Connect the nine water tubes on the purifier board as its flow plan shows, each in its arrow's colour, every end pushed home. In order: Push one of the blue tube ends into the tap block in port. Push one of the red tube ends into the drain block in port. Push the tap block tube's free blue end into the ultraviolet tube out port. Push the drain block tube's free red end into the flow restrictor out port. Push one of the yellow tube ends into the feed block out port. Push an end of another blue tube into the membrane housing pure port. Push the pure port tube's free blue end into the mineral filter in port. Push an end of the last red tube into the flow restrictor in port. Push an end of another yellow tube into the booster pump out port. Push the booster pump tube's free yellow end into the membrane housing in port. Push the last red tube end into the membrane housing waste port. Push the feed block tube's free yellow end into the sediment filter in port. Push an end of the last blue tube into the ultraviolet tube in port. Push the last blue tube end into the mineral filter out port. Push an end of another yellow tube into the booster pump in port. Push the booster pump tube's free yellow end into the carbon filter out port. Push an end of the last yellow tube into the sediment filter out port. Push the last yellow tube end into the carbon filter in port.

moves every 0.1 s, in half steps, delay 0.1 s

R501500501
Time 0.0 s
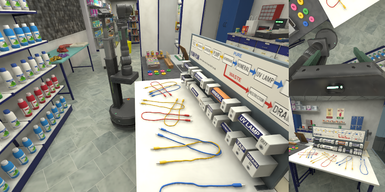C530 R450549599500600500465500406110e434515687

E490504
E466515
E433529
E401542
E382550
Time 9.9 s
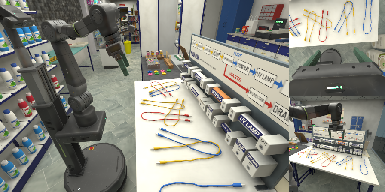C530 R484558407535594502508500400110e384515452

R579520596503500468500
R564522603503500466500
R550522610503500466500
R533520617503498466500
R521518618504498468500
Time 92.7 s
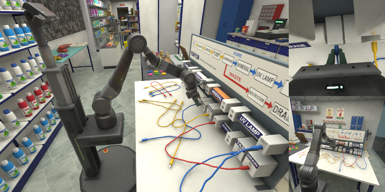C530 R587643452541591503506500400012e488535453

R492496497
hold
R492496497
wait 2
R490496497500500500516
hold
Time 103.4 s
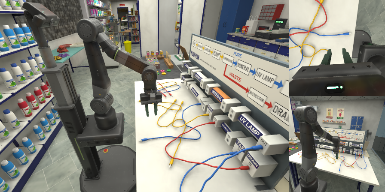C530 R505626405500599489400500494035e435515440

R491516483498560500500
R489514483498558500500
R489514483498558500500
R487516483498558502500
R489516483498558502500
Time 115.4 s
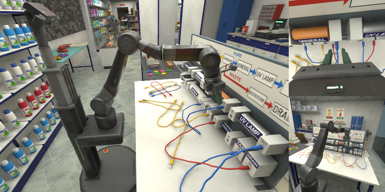C530 R588599396537593503507500400030e481531430

R477510541500510502500
R463518566500518502500
R454526585500524504503
R447528599500528506500
R447532607502532506500
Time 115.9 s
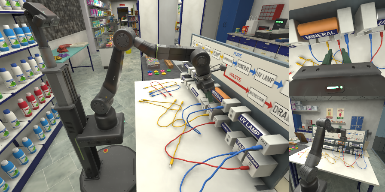C530 R578605415534594496489500401033e472525439

R448534609502534504500
R450534609502534504500
R452534609502534506500
R454532609502536506500
R458534611504538504500
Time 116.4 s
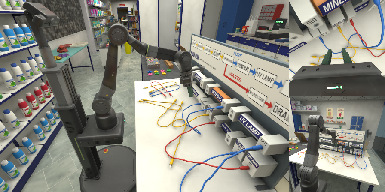C530 R566614442527595488460499408033e465522450

R458536613504540504500
R458534613506540504500
R460534612506538504500
R460534610506538504500
R458534611506538504500
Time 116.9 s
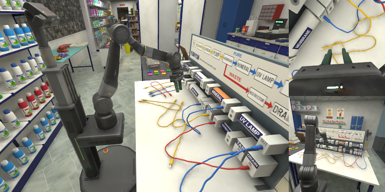C530 R555624473518597482430500429033e466525463

R458532609506534502500
R459532607506532502500
R457532605506530502500
R457532601506528502500
R462538590506526502500
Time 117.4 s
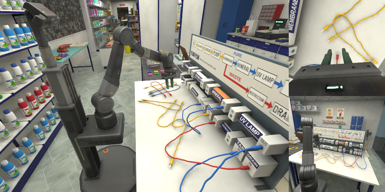C530 R544634504510598482411500454033e468530478

R469542570504522502500
R484538533504514502500
R496530500
R501518486
R501508492
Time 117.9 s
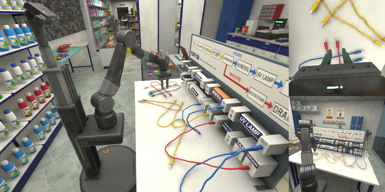C530 R539644515505598483406500467033e471534484

hold
hold
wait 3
R500498494
hold
hold
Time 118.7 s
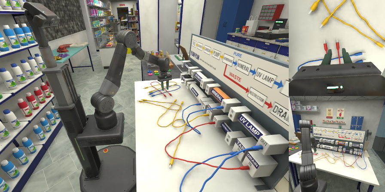C530 R539644514505598484406500467033e471534484

hold
R496514494490500495500
R497534488480498493500
R497550488476496492500
R499556488479496491500
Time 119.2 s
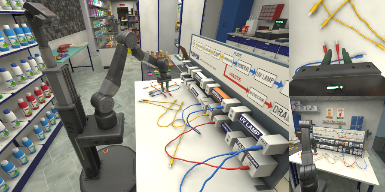C530 R539651513510596472406499465033e473538489

R497548490486498493500
R498532494
R498516498
hold
hold
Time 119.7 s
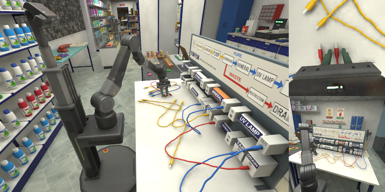C530 R539659512513593466406500465033e475542494

R498500498500500500467
hold
hold
hold
hold
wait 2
